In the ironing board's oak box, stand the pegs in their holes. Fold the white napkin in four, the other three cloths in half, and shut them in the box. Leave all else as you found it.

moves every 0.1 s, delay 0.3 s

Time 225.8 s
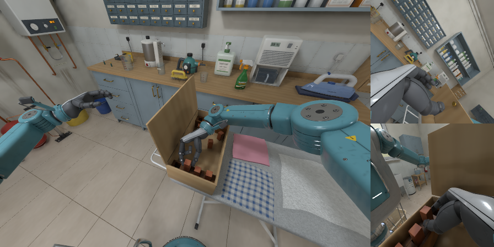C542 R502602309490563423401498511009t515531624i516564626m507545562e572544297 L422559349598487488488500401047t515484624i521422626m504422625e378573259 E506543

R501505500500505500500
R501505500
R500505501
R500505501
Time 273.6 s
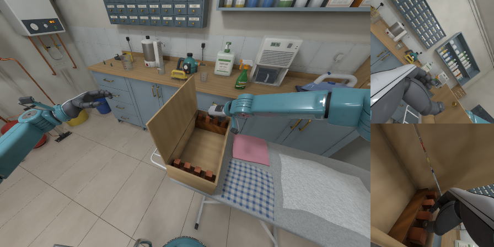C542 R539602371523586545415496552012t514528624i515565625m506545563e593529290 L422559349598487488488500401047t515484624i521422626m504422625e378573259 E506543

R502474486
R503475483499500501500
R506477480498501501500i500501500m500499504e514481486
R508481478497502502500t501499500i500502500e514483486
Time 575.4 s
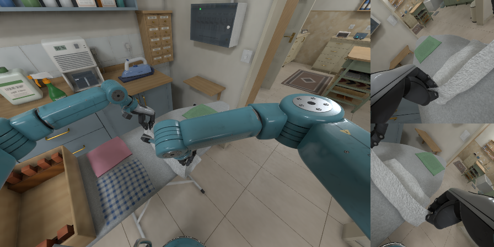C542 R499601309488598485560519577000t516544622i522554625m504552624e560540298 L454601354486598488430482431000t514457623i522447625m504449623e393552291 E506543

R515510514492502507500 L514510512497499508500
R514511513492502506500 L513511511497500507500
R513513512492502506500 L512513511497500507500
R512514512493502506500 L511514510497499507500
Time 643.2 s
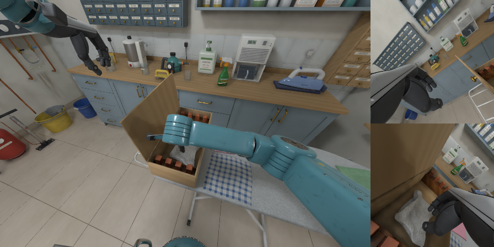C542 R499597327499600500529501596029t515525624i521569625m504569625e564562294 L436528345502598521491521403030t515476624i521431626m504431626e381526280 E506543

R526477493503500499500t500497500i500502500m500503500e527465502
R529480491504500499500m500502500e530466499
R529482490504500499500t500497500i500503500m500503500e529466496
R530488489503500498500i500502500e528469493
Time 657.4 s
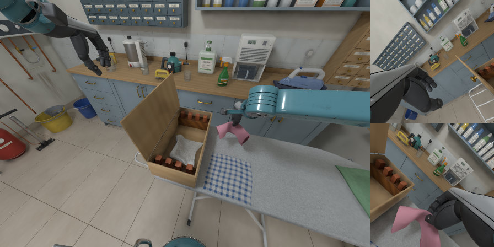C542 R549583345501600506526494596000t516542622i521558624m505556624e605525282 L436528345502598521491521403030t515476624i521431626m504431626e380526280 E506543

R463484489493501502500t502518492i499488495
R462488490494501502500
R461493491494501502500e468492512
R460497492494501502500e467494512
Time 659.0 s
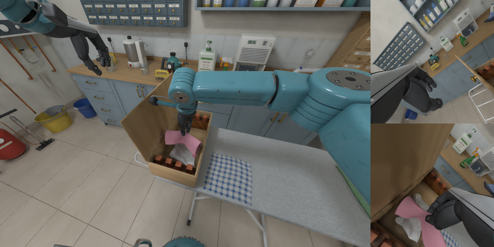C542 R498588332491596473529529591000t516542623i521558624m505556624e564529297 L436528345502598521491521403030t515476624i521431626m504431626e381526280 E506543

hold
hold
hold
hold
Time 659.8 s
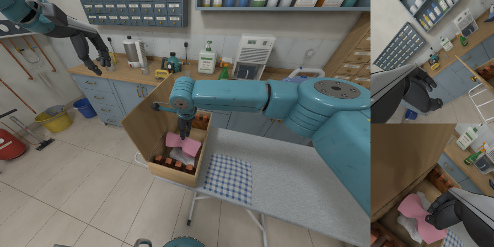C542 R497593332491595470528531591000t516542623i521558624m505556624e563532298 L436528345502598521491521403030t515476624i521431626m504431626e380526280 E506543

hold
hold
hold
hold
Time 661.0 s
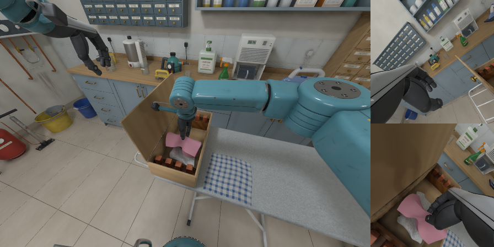C542 R497593332491595470528531591000t516542623i521558624m505556624e563532298 L436528345502598521491521403030t515476624i521431626m504431626e380526280 E506543

hold
hold
hold
hold
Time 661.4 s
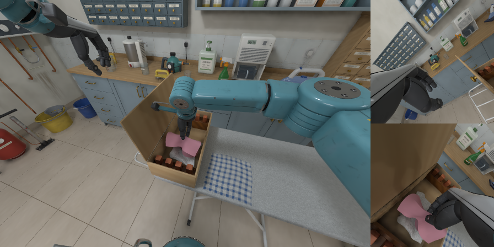C542 R497593332491595470528531591000t516542623i521558624m505556624e563532298 L436528345502598521491521403030t515476624i521431626m504431626e380526280 E506543

R500502501
R501504503498500501500
R502508506496500501500
R503510509496500501500
R502511511496500502500e497505500
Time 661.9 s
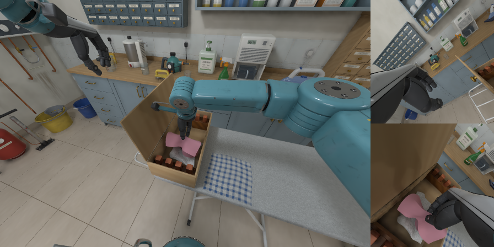C542 R497593333491595470528531591000t516542623i521558624m505556624e563532298 L436528345502598521491521403030t515476624i521431626m504431626e380526280 E506543

R503510512496500502500
R504508514
R504508514498500500500
R504507515
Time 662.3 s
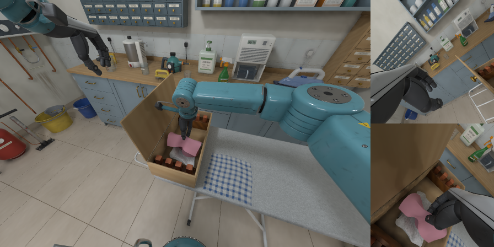C542 R498597337488593464528538588000t516542623i521558624m505556624e562535298 L436528345502598521491521403030t515476624i521431626m504431626e380526280 E506543

R504506515499500501500
R505506515
R504507515500500500500
R504507515501500499500
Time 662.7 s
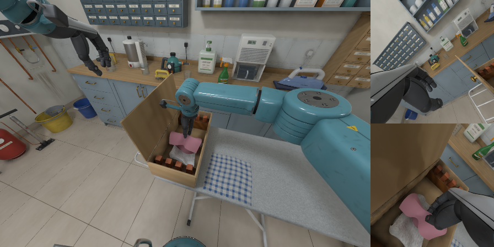C542 R500600343488591461527540587000t516542623i521558624m505556624e559538298 L436528345502598521491521403030t515476624i521431626m504431626e380526280 E506543

R504507514e492511500
R504508513503500499500
R504509513504500499500
R503508513506500499500
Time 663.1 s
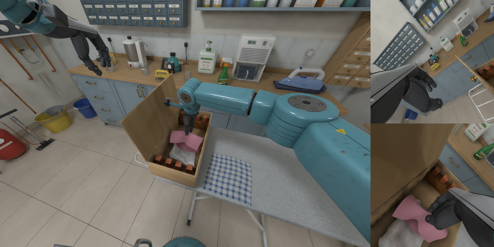C542 R502603349488592461527540587000t516542623i521558624m505556624e556541298 L436528345502598521491521403030t515476624i521431626m504431626e381526280 E506543

R503508511506500498500
R502506508e498508498
R501504505503500499500e499509499
R501502503
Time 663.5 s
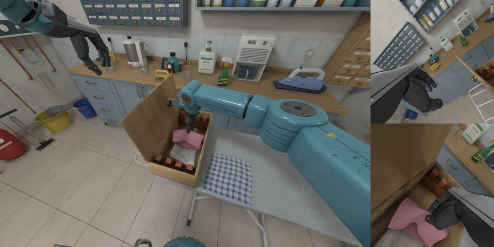C542 R503606354489593466528536589000t516542623i521558624m505556624e555543298 L436528345502598521491521403030t515476624i521431626m504431626e381526280 E506543

hold
hold
hold
R500501501501500500500
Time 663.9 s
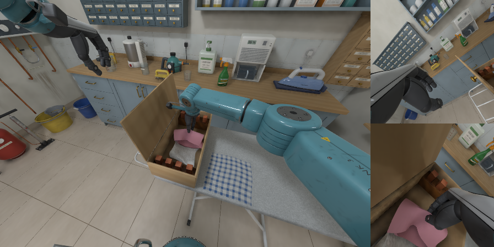C542 R504608357491595471528531591000t516542623i521558624m505556624e554546297 L436528345502598521491521403030t515476624i521431626m504431626e380526280 E506543

R500502503503500499500
R501503505505500498500
R502504507507500498500
R503506509508500498500
R503506509509500497500e502509499
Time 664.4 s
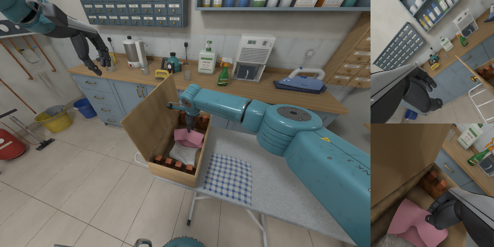C542 R504609358492596473529528592000t516542623i521558624m505556624e554546297 L436528345502598521491521403030t515476624i521431626m504431626e380526280 E506543

R502506507509500497500e502510499
R501506506509500497500e503511498
R501505505510500497500e503511498
R502505504509500497500e504511498
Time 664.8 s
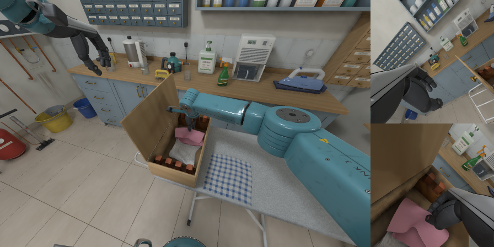C542 R505611361495598483529517594000t516542623i521558624m505556624e555548297 L436528345502598521491521403030t515476624i521431626m504431626e380526280 E506543

R501505504509500497500
R501507503507500498500
R500508501505500499500e501510498
R500510499503500499500e500512497
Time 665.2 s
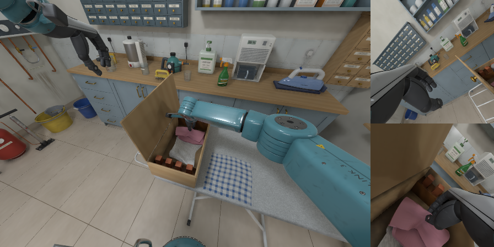C542 R506613364500600498530502596000t516543622i521558624m505556624e557553296 L436528345502598521491521403030t515476624i521431626m504431626e380526280 E506543

R499509498
R499506498
hold
hold
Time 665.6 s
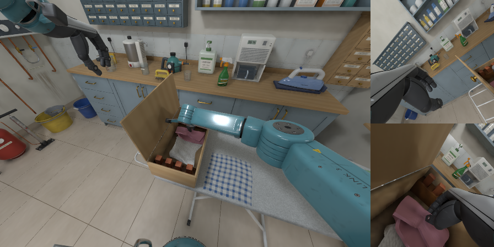C542 R506616365501600505530495595000t516543622i521558624m505556624e557556296 L436528345502598521491521403030t515476624i521431626m504431626e380526280 E506543

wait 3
Rt502515494i500489496
Rt500506498i500494499m500499500
R500500499t499492501i500502500m499505501
Rt499488502i500505501m499507501
R499500499t499487502m500507501
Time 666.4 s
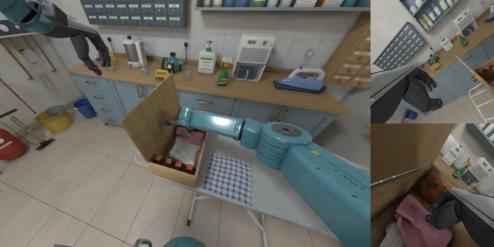C542 R506618364501600505530495595000t516543622i521558624m505557624e557557295 L436528345502598521491521403030t515476624i521431626m504431626e380526280 E506543

R499499499t500489501i500506500m500506500
R500496499t500492500i500504500
R501493499t500493500m500504500
R501490499499500500500t500497500i500502500
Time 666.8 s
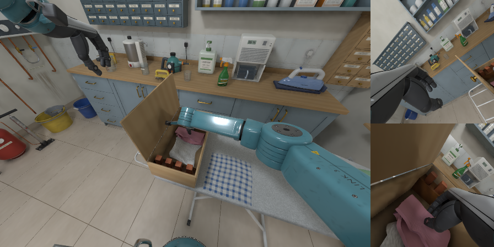C542 R506618364501600505530495595016t515532624i521563625m504563625e557557295 L436528345502598521491521403030t515476624i521431626m504431626e380526280 E506543

R500487499t500501500i500501500m500501500
R500486500499500501500t500501500i500501500
R501485500t500501500
R501482498499500500500
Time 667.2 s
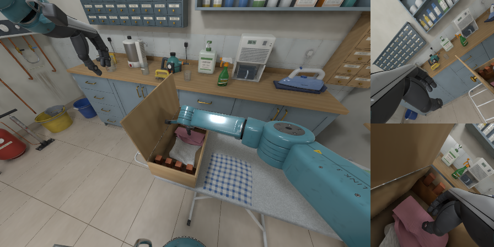C542 R506614364501600504529495595027t515525624i521567625m504568625e558556296 L436528345502598521491521403030t515476624i521431626m504431626e380526280 E506543

R501478496498500500500
R502475496i500501500m500501500
R503474496498500501500
R504475495t500499500i500501500e508485502
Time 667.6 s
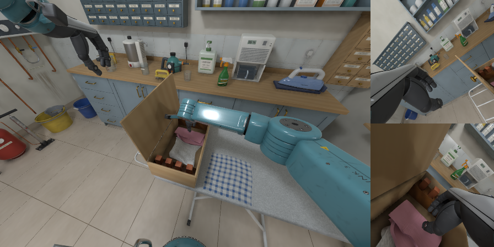C542 R506608363501600504530496595026t515526624i521567625m504568625e559553296 L436528345502598521491521403030t515476624i521431626m504431626e380526280 E506543

R505476494499500500500e509484502
R507478493i500501500
R509481491499500500500
R511482491t500499500m500501500
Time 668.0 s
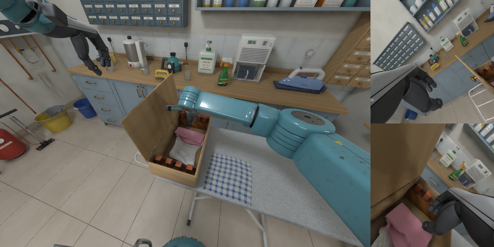C542 R507598361500600501530499596027t515526624i521568625m504568625e562548297 L436528345502598521491521403030t515476624i521431626m504431626e380526280 E506543

R511483491
R509486492
R506490494
R503495497
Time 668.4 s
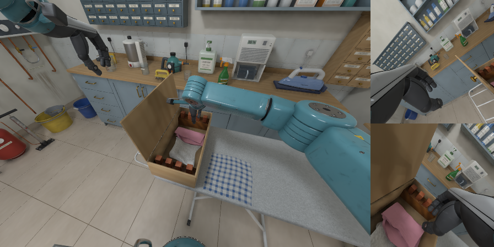C542 R511589358500600500530500596029t515525624i521569625m504569625e568543297 L436528345502598521491521403030t515476624i521431626m504431626e380526280 E506543

R501498499
hold
hold
R498505500498500500500t500502500i500499500
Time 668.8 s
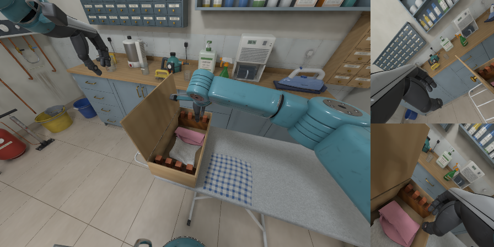C542 R514584355500600500530500596030t515524624i521569625m504569625e572541297 L436528345502598521491521403030t515476624i521431626m504431626e380526280 E506543

R495511499497500501500t501507499i500496500m500498500
R490520498495500502500t500504500m500496500
R487528497493500502500t501506499i500497499m500498499
R485532497492500503500t500499500i500499500m500499500
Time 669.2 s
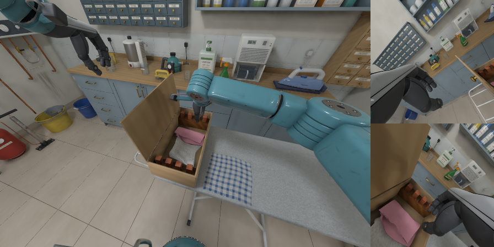C542 R513586355499600498530502595027t515526624i521568625m504569625e571542297 L436528345502598521491521403030t515476624i521431626m504431626e380526280 E506543

R485533497492500503500t500502500i500496500m500496500
R489531498493500502500i500497501e486512499
R492528499494500502500i500496500m500496500
R495524501496500502500t500503500m500496500
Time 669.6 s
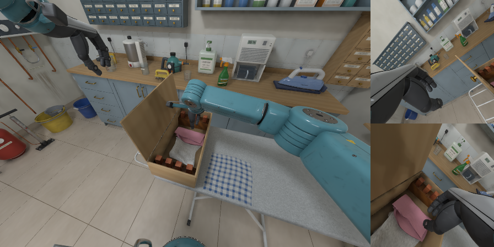C542 R508597353496599488530512595021t516530624i521565625m504567625e566547297 L436528345502598521491521403030t515476624i521431626m504431626e381526280 E506543

R497523501496500501500t500502500i500497499m500499500
R498520502497500501500t500509498i500493498m500498499
R499517502498500501500t499502500i500499500m500498500
R499512501499500501500t500505498i500497499m500498499
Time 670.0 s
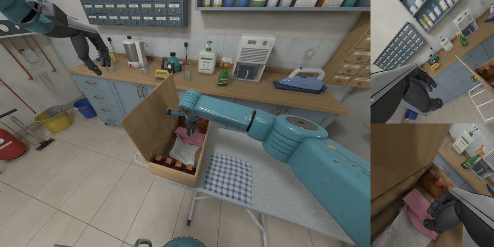C542 R504609353494598480529521593014t516532624i521561625m504561625e561553296 L436528345502598521491521403030t515476624i521431626m504431626e381526280 E506543

R499508500t500497501i500503501m500500501
R500505500t500502500i500498500m500499500
R500504500t501510497i499494498m500497499
Rt500498501i500501501m500500501
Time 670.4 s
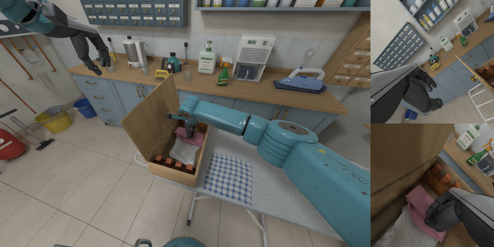C542 R504616353492597477529524593006t515537623i521557624m504559624e558556296 L436528345502598521491521403030t515476624i521431626m504431626e380526280 E506543

R500501500m500501501
hold
hold
Ri500501500
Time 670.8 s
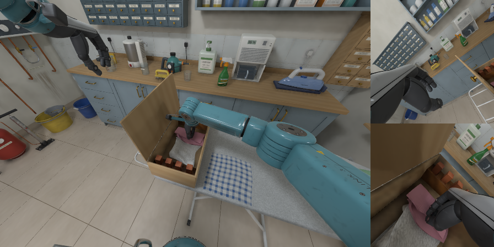C542 R504617353492597477529524593005t515537623i521557625m504559625e558557295 L436528345502598521491521403030t515476624i521431626m504431626e380526280 E506543

R501501500
R500502500
R500503500
Ri500501500
hold
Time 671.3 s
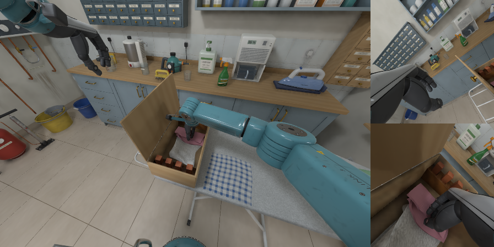C542 R504617353492597477529524593009t515534624i521558625m504559625e558557295 L436528345502598521491521403030t515476624i521431626m504431626e380526280 E506543

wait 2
R500501499
R500500497i500502501
R500500496
R501500495
R501501494
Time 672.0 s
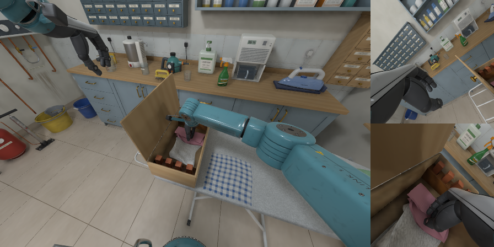C542 R504618353492597477529524593009t515534624i521559625m504559625e558558295 L436528345502598521491521403030t515476624i521431626m504431626e381526280 E506543

R500501495
R500500495
R500500495
R500500495i500500499
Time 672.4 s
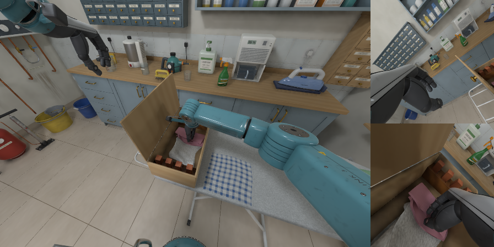C542 R504617351492597477529524593010t515534624i521560626m504560625e560558295 L436528345502598521491521403030t515476624i521431626m504431626e380526280 E506543

R500498496
R500496498
R500493499
R500492500
